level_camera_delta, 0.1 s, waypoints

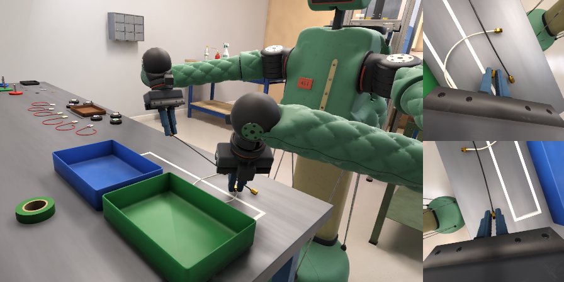R -105 260 786, 26 91 -33, -79 0 -62, 10. L 77 309 566, -4 90 43, 99 0 11, 10. Camera 329, 2 34 94, 100 -7 0

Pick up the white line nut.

R500500500500500500490 L505500494501473500490
